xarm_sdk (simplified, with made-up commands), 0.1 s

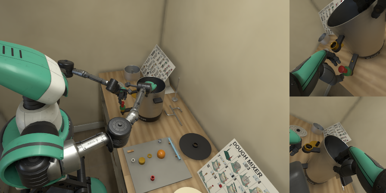R 563 279 260, 15 21 -97, 53 81 26, 1, tips 15 37 125, 24 54 125, 6 53 126, -10 40 66, -22 39 60. L 415 352 174, 0 0 -100, -59 -81 0, 36, tips 15 -21 124, 24 -72 125, 6 -72 125, -9 -39 63, -21 -39 58. Base. Camera 215 -615 1034, 27 72 -64, 95 -30 6
right.set_servo_cartesian([562.7, 279.0, 259.8, 165.1, 0.6, 146.9])
right.set_gripper_position(12)
right.move_thumb(15.0, 37.1, 124.6)
right.move_index(24.0, 54.3, 125.5)
right.move_middle(6.3, 52.6, 126.2)
right.move_ring(-10.0, 40.2, 66.1)
right.move_little(-21.5, 39.0, 59.7)
left.set_servo_cartesian([415.4, 352.3, 174.1, -179.8, 0.1, -35.9])
left.set_gripper_position(316)
left.move_thumb(15.1, -21.3, 124.3)
left.move_index(23.8, -72.2, 125.3)
left.move_middle(6.1, -71.6, 125.3)
left.move_ring(-9.5, -39.0, 62.6)
left.move_little(-21.2, -39.1, 58.1)
base.move(0.0, 0.0, 0.0)

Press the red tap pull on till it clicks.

right.set_servo_cartesian([563.0, 279.3, 259.8, 165.2, 0.6, 146.9])
right.set_gripper_position(0)
right.move_thumb(15.0, 45.1, 122.6)
right.move_index(23.1, 53.2, 124.5)
right.move_middle(6.3, 49.6, 124.2)
right.move_ring(-10.1, 40.2, 65.3)
right.move_little(-21.3, 39.0, 59.8)
left.set_servo_cartesian([415.9, 352.4, 177.8, -179.9, 0.4, -35.8])
left.set_gripper_position(315)
left.move_thumb(15.2, -20.6, 124.2)
left.move_index(23.3, -72.3, 125.1)
left.move_middle(6.1, -72.3, 125.3)
left.move_ring(-9.3, -38.9, 63.5)
left.move_little(-20.8, -39.3, 59.2)
